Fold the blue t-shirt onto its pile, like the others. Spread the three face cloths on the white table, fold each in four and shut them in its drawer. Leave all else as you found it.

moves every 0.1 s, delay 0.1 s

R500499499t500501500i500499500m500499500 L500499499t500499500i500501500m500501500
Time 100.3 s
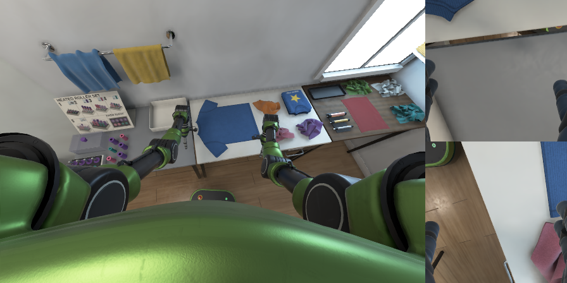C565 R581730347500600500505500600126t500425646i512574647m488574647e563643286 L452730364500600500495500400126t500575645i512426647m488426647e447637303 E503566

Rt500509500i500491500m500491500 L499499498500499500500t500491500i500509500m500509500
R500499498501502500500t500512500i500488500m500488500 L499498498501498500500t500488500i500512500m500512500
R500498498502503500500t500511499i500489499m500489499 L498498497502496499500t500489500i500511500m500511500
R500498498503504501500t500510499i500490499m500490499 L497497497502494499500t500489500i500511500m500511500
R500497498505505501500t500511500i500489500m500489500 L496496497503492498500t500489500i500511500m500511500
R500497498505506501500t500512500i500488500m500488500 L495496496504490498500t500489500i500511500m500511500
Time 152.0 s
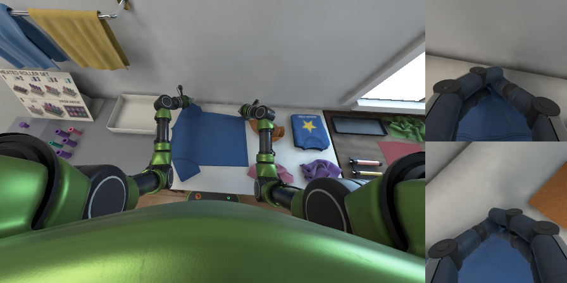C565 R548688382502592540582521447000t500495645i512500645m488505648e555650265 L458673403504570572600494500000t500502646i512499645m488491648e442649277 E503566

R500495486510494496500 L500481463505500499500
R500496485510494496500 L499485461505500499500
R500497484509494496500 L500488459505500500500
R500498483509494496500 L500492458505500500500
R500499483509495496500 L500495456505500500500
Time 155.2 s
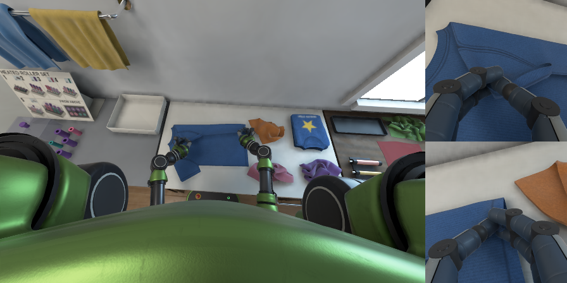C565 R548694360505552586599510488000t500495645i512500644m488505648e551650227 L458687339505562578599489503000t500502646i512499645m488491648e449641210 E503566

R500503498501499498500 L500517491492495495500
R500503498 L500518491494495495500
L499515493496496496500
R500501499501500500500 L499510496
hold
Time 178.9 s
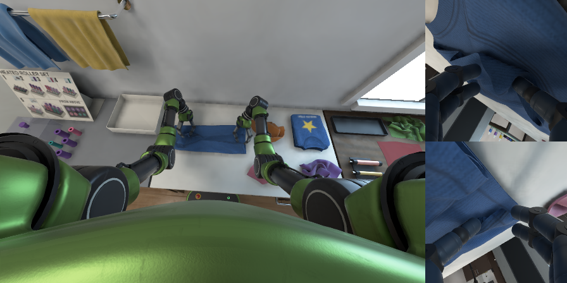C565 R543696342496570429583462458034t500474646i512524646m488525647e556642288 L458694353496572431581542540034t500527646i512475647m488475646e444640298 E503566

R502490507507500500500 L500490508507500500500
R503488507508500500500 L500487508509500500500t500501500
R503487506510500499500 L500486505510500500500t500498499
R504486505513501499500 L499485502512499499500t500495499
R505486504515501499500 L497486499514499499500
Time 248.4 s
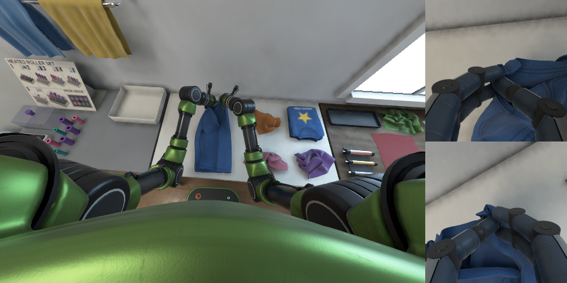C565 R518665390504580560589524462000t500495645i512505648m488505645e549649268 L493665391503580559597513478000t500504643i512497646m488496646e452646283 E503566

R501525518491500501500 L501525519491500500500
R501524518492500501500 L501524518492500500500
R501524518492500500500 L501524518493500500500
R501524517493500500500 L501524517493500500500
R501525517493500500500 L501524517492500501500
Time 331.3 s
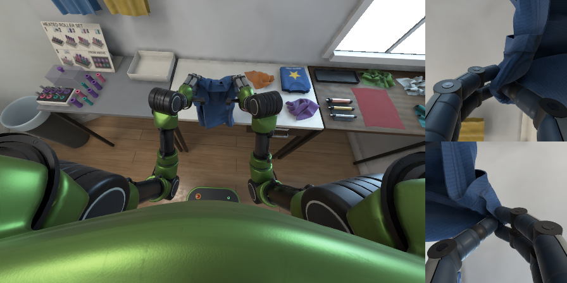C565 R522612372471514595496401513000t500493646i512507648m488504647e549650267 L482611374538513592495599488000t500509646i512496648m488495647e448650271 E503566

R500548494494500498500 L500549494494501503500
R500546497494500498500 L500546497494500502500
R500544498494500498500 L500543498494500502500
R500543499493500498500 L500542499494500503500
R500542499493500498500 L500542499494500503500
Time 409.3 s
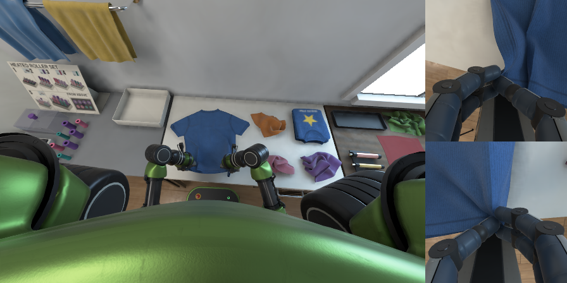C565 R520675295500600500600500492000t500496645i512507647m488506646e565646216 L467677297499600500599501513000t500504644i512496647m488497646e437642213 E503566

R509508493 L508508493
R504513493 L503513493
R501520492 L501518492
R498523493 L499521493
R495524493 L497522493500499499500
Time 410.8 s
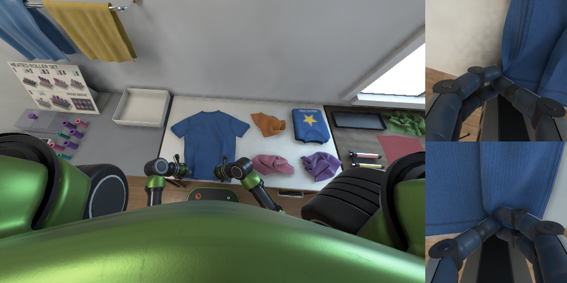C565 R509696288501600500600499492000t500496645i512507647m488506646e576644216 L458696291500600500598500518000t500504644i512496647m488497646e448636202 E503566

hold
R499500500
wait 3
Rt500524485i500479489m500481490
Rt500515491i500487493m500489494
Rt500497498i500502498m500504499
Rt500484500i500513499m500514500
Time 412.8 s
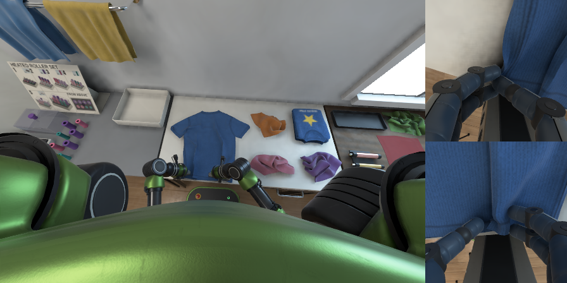C565 R507697288500600500600500492026t500478645i512521647m488521647e576644217 L456697290500600500598500518000t500504644i512496647m488497646e450636202 E503566

R500492500
R501486500
R502484499
R505486498
R509490498
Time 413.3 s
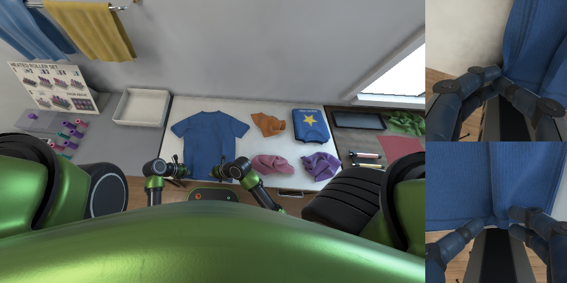C565 R508692288500600500600500492026t500478645i512521647m488521647e576644217 L456697290500600500598500518000t500504644i512496647m488497646e450636202 E503566

R519494498
R528497497
R532500496
R528501496500501500500
R521506497500502500500
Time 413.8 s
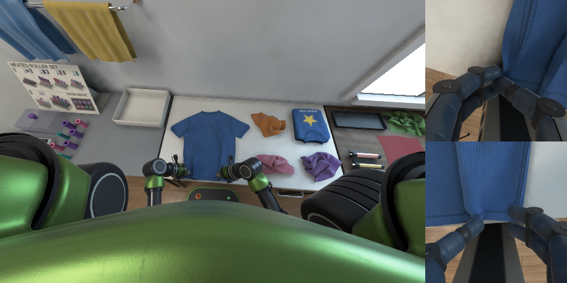C565 R518690287500600500600500492026t500478645i512521647m488521647e573641209 L456697290500600500598500518000t500504644i512496647m488497646e450636202 E503566

R515511497500502499500
R509513498500502499500
R505511499
R502507500500501500500
hold
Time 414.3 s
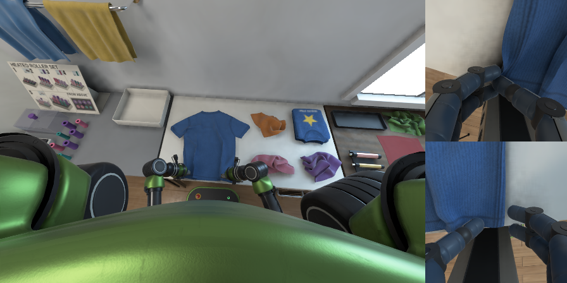C565 R524695286500600500599500489026t500478645i512521647m488521647e570639203 L456697290500600500598500518000t500504644i512496647m488497646e450636202 E503566

hold
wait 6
R504500500
R508501501
R510503501
R510506501
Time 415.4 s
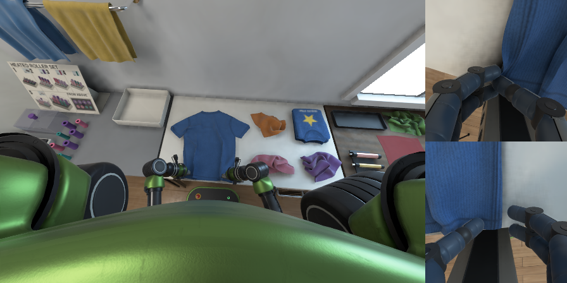C565 R525695286500600500599500489026t500478645i512521647m488521647e568639202 L456697290500600500598500518000t500504644i512496647m488497646e450636202 E503566

R508508500
R505509500
R502506501
hold
hold
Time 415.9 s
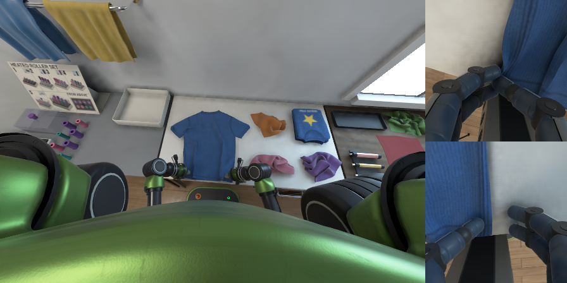C565 R528698286500600500599500489026t500478645i512521647m488521647e564638200 L456697290500600500598500518000t500504644i512496647m488497646e450636202 E503566

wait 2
R499501500t500503501i500495500m500496500
R497501500t500504501i500494500m500495500
R496501500t500504500i500494500m500495500
R496502500t500505500i500494500m500495500
R496502500t500505500i500494500m500495500
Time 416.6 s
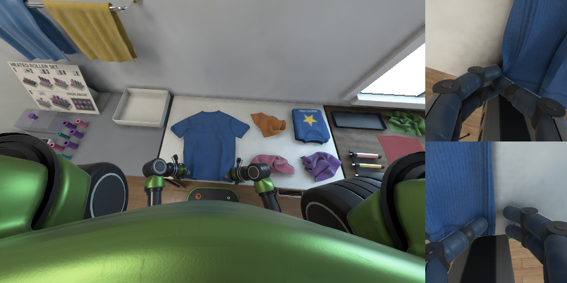C565 R527698286500600500599500489017t500482645i512515647m488517647e565638201 L456697290500600500598500518000t500504644i512496647m488497646e450636202 E503566

R496501500t500505500i500494500m500495500
R496501500t500505500i500494499m500495500
R496501500t500504500i500494499m500495500
R497501500t500504501i500494500m500495500
Rt500504500i500495500m500495500
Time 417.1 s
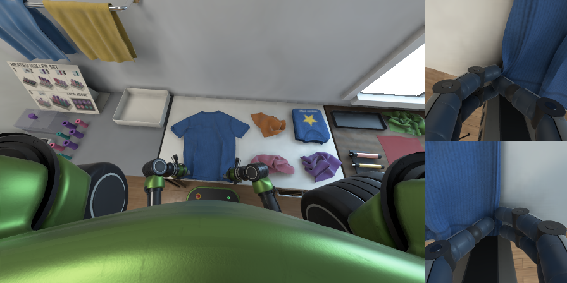C565 R525698286500600500599500489001t500490645i512507646m488509647e567639202 L456697290500600500598500518000t500504644i512496647m488497646e450636202 E503566

Rt500504500i500495500m500494500
Rt500505500i500495500m500494500
Rm500494499
Rt500505500m500495499
Rt500506498i500493497m500494498
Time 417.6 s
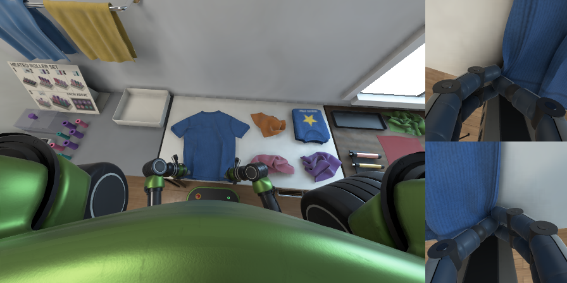C565 R525698286500600500599500489000t500494646i512503648m488504647e568639202 L456697290500600500598500518000t500504644i512496647m488497646e450636202 E503566

Rt500515492i500486493m500487494
Rt500523485i500479488m500480489
Rt500525484i500478487m500479488
Rt500523486i500480488
R500501500
hold
Rt500521487
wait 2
Ri500481489
R500501501 L499500502
R500501503 L499500504 B497500500
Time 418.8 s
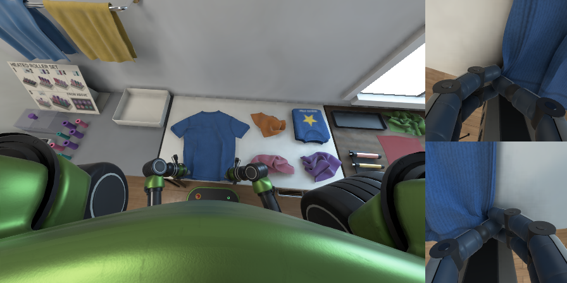C565 R525698286500600500599500489000t500498644i512500646m488500646e568639202 L456697290500600500598500518000t500504644i512496647m488497646e450636202 E503566

R500501507 L500500507 B494499500
R499501509 L500500510 B491499501
R500501512 L500499512 B489499501
R500500514500501500500 L499499514500501500500 B487499501
R500501515 L499500516 B486498501
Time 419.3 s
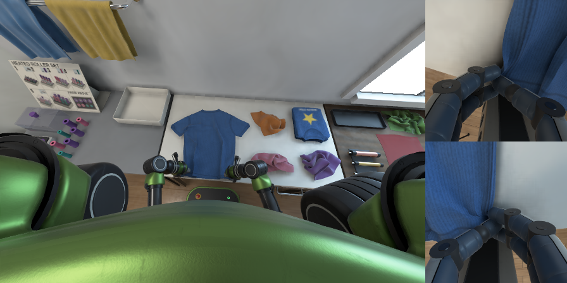C565 R525699289500600500599500489000t500498644i512500646m488500646e566641205 L456697294500600500598500519000t500504644i512496647m488497646e449638205 E503566

R499501515 L500500516 B487498501
R499501515 L500500516 B488499501
R500500513 L500500513 B490499501
R500500510 L500500511 B492499501
R500501507 L500500507 B495499500
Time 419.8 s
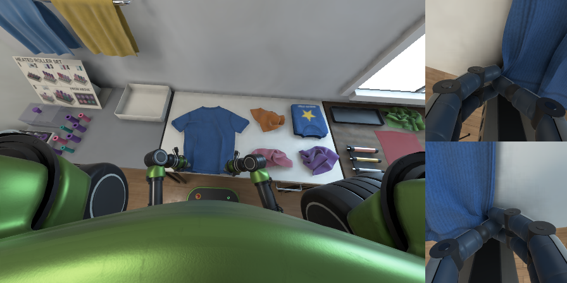C565 R525699296500600500599500488000t500498644i512500646m488500646e563644211 L456697301500600500598500518000t500504644i512496647m488497646e448642212 E503566

hold
hold
hold
hold
hold
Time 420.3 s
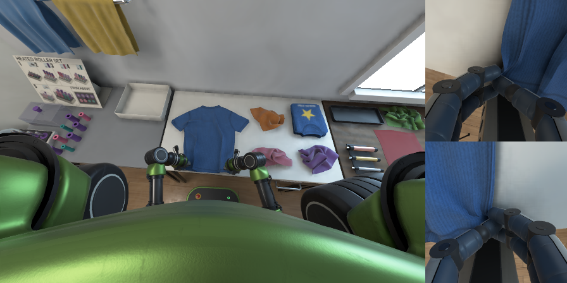C565 R525699298500600500599500488000t500498644i512500646m488500646e562644212 L456697303500600500598500518000t500504644i512496647m488497646e447643214 E503566

R500496500 L499497500500501500500
R501493501 L499495500
R502489501 L498493500500502500500
R503489501 L497493500500503500500
R504491501 L495494500500503500500
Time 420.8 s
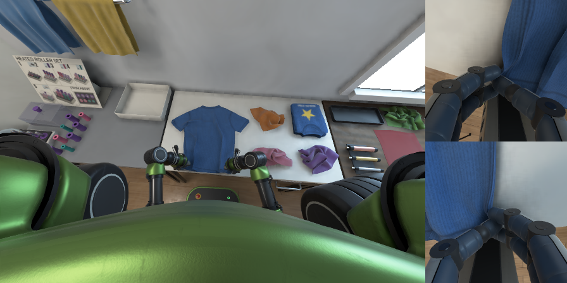C565 R525696298500600500599500488000t500498644i512500646m488500646e562645212 L456696303500600500599500516000t500504644i512496647m488497646e448643214 E503566

R505495502 L495497500500503500500
R507499501 L494500500
R509501501 L494502501
R509503500 L495503501
R508504500 L496504501
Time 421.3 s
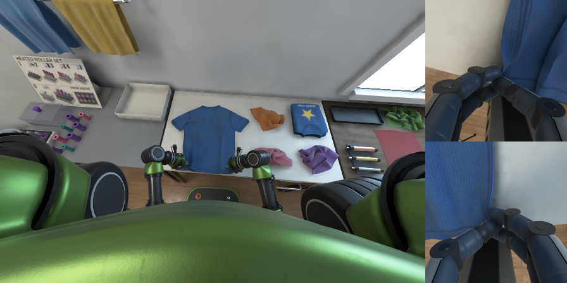C565 R528694298500600500599500488000t500498644i512500646m488500646e560645212 L453695303500600500599500512000t500504644i512496647m488497646e450644215 E503566

R505503500
hold
hold
hold
R501501499 L499501499500500503500
R502501499 L498501499500500506500
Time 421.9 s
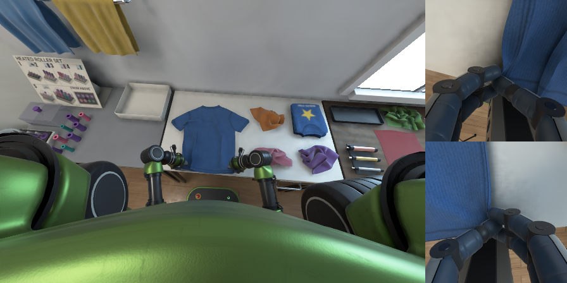C565 R530696299500600500599500488000t500498644i512500646m488500646e558644211 L452696303500600500599500513000t500504644i512496647m488497646e450644216 E503566

R503501498 L497502499500500509500
R503501498 L496502499501500510500
R503501498 L496502498501500510500
R502501499 L497502498501500509500
R501501499 L498501499
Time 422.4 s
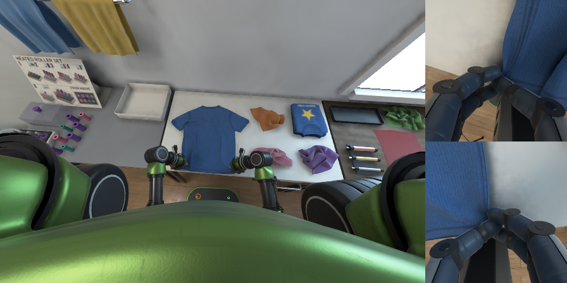C565 R531696298500600500599500488000t500498644i512500646m488500646e558644210 L451696303488599501598512513000t500504644i512496647m488497646e446643214 E503566

hold
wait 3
Lt500478487i500521488m500517490
Lt500487492i500512492m500509494
Lt500504499i500496498m500494499
Lt500516501i500488499m500486500
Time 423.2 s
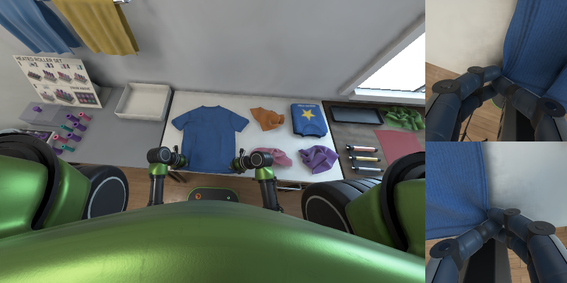C565 R531696298500600500599500488000t500498644i512500646m488500646e558644210 L450697302483599501598517513000t500504644i512496647m488496646e444643214 E503566

Lt500519502i500485500m500483501
Lt500515502i500485501m500486501
Lt500506501i500492501m500493501
hold
hold
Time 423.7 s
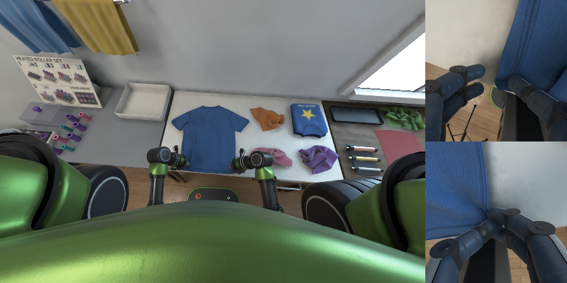C565 R531696298500600500599500488000t500498644i512500646m488500646e558644210 L450697302483599501598517513026t500523645i512479647m488479647e444643214 E503566

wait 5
L500498500
L500497499
L500494500
L501493500
L501491500
L501489500
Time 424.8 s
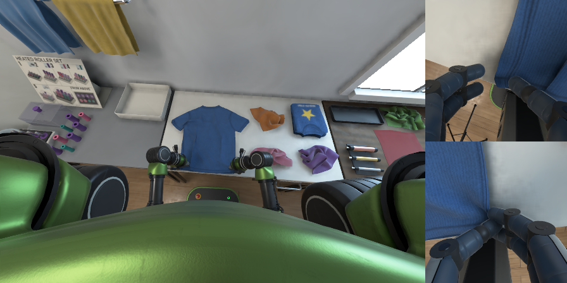C565 R531696298500600500599500488000t500498644i512500646m488500646e558644210 L450695303483599501598517513026t500523645i512479647m488479647e444643214 E503566

L502487501
L503487502
L504487502499499500500
L505487504500498499500
L509488507500497497500
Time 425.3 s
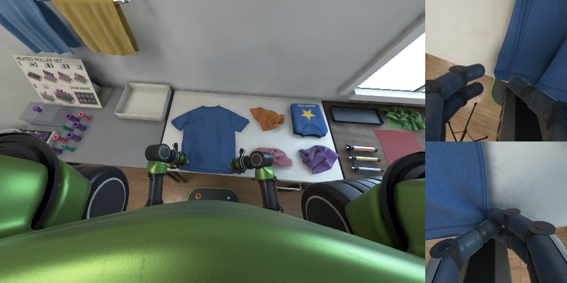C565 R531696298500600500599500488000t500498644i512500646m488500646e558644210 L452689303483599501598517513026t500523645i512479647m488479647e443644215 E503566

L514488511500496496500
L519488516500495496500
L524488520500495495500
L529489524500495495500
L532490527500495495500
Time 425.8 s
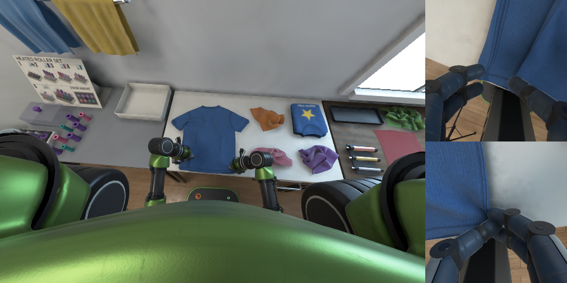C565 R531696298500600500599500488000t500498644i512500646m488500646e558644210 L460684310489599500597511520026t500523645i512479647m488479647e441646222 E503566

L535491530500495495500
L538491532500495495500
L540491533500495495500
L542492534501495494500
L542493535501495494500
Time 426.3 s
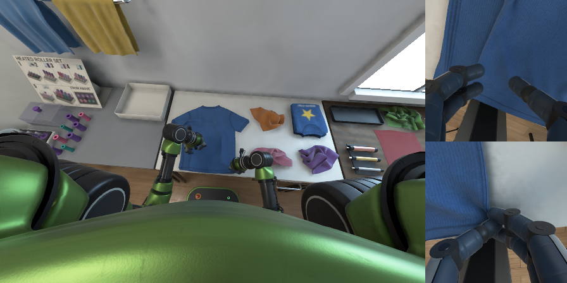C565 R531696298500600500599500488000t500498644i512500646m488500646e558644210 L477680324496600499596504528026t500523645i512479647m488479647e440651239 E503566

L542494534501495494500
L541495533500495495500
L541496532500494495500
L539497530500494495500
L537498528501494495500
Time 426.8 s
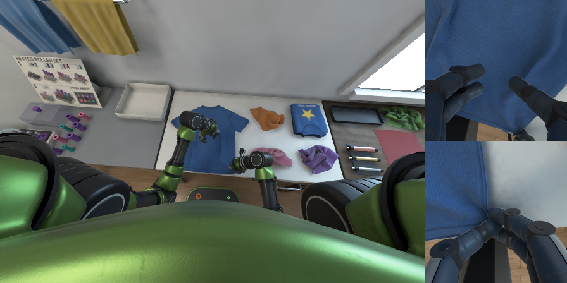C565 R531696298500600500599500488000t500498644i512500646m488500646e558644210 L496678339504600499593497536026t500523645i512479647m488479647e445652257 E503566

L535499526500494495500
L534500525500494495500
L534502525500494496500
L534503525500494496500
L534504525499493496500
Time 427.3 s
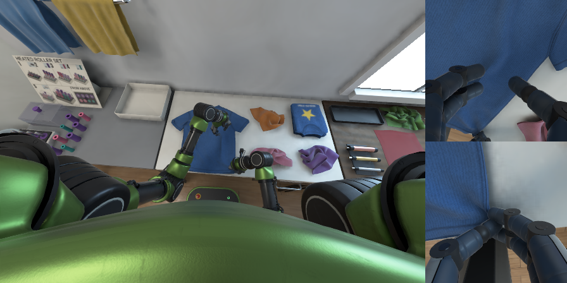C565 R531696298500600500599500488000t500498644i512500646m488500646e557644210 L512678352510599499589491545026t500523645i512479647m488479647e452650270 E503566

L535505524499493496500
L535506524499493496500
R500499499 L535506524500493496500
L535507524500493496500
L535508524500494496500
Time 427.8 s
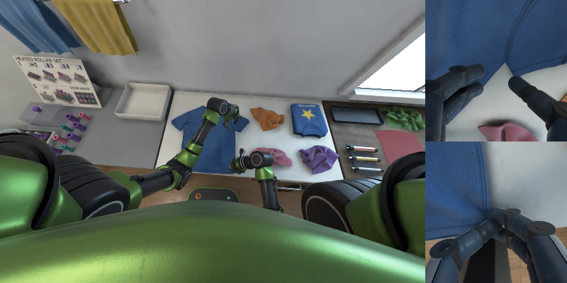C565 R531696297500600500599500488000t500498644i512500646m488500646e557644210 L528681363516599498583488554026t500523645i512479647m488479647e460646281 E503566

L534509523500494496500
L532510522499494496500
L529510520499494496500
L527509518500495497500
L524508516500495497500
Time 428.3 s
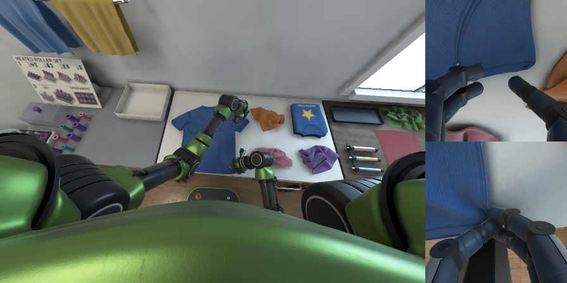C565 R531696297500600500599500488000t500498644i512500646m488500646e557644209 L544686374522598498577484562026t500523645i512479647m488479647e469639292 E503566

L521507514500496497500
L518506511500496498500
L515506509500497498500
L511505507
L508503505500498499500
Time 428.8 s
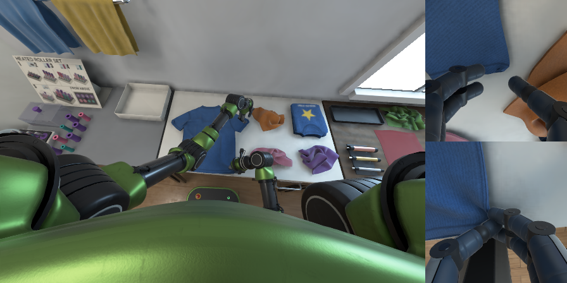C565 R531696297500600500599500488000t500498644i512500646m488500646e557644209 L553689380525597498573483567026t500523645i512479647m488479647e476633298 E503566

hold
hold
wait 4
L498499499
hold
hold
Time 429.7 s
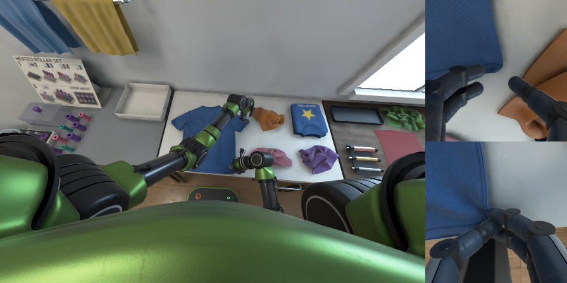C565 R531696297500600500599500488000t500498644i512500646m488500646e557644209 L554690381525597499571482568026t500523645i512479647m488479647e477632300 E503566

hold
L500500500501500502500
L502502500501500504500
L503505501501500507500
L504507501500500509500
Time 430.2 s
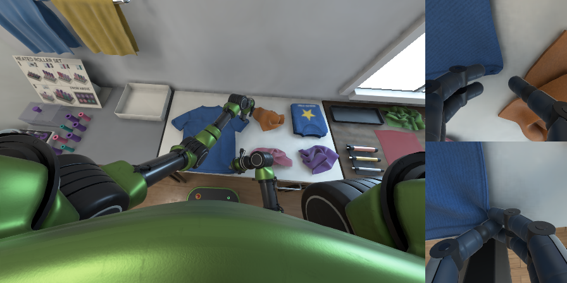C565 R531696297500600500599500488000t500498644i512500646m488500646e557644209 L555691381522597499572484568026t500523645i512479647m488479647e478631300 E503566

L504508501500500511500
L503510501501500511500
L502511501501500509500
L501511500501500507500
L500510499
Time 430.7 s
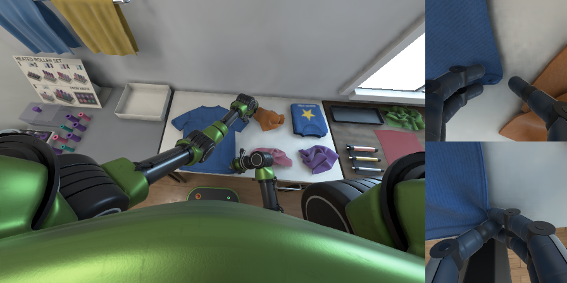C565 R531696297500600500599500488000t500498644i512500646m488500646e557644209 L556695382507600500574495567026t500523645i512479647m488479647e485625304 E503566

L499508499500500503500
hold
hold
L499501499
hold
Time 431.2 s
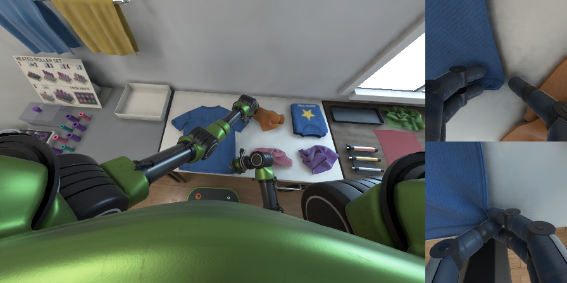C565 R531696297500600500599500488000t500498644i512500646m488500646e557644210 L556698382503600500574498567026t500523645i512480647m488479647e488621306 E503566

L499501499
Lt500496500i500504500m500505500
L498501498t500495500i500505500
L497501497t500495500i500505500m500505500
L497501497t500495500i500505500m500505500
L496501497t500495500i500504500m500505500
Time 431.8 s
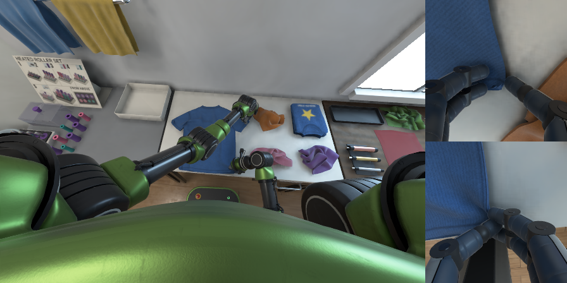C565 R531696297500600500599500488000t500498644i512500646m488500646e557644210 L556698382503600500574498567016t500518645i512484646m488484647e487622306 E503566

L496501497t500495500i500504500m500505500
L496501496t500495500i500504500m500505500
Lt500495500i500504501m500504500
L497500497t500495500i500503501m500504500
L497500497t500495500i500504501m500504501
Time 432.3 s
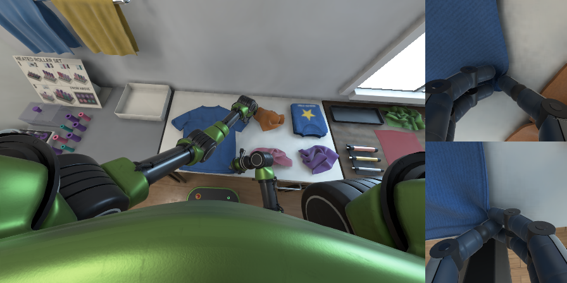C565 R531696297500600500599500488000t500498644i512500646m488500646e557644210 L555698381503600500574498567002t500510646i512491646m488491646e486624304 E503566

Lt500495500i500505500m500504500
Lt500494500i500505500m500505500
L499501499t500494500i500505500m500506500
Lt500496499i500505500
Lt500488494i500508496m500509496
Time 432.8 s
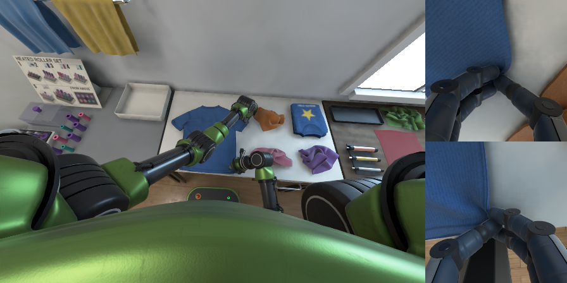C565 R531696297500600500599500488000t500498644i512500646m488500646e557644210 L554698381503600500574498567000t500506647i512495647m488495648e485625304 E503566

Lt500478488i500516492m500516492
Lt500472482i500521488m500522488
Lm500520489
Lt500476485
hold
L499498499
L499495499500500498500
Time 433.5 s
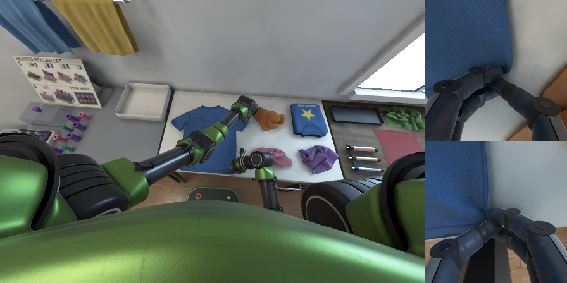C565 R531696297500600500599500488000t500498644i512500646m488500646e557644210 L554698381503600500574498567000t500501644i512498646m488498646e485625304 E503566

L498490499500500497500
L498487499500500496500t500478486
L498485500500500496500
L498486500500500496500
L498489500500500497500
